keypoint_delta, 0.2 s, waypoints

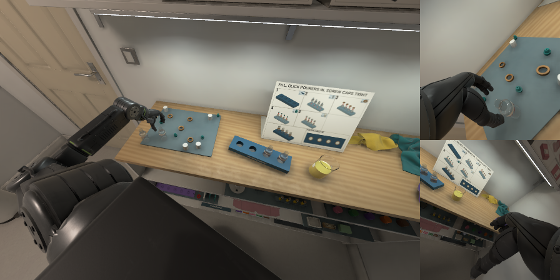R 541 300 -112, 0 100 0, 53 0 85, 81, tips 13 -10 103, 18 89 104, 3 90 105, -11 90 102, -24 88 86. L -259 508 498, 0 100 0, -35 0 -94, 51, tips 12 -7 105, 20 -70 105, 5 -71 106, -8 -34 55, -18 -33 50. Base. Head 32 52. Camera 1473, 0 78 62, 100 0 0

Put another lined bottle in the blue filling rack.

R501500500 L501504500503500504501500496t500501500i500500500m501500500r500500500l500500501 B500500500 E497499
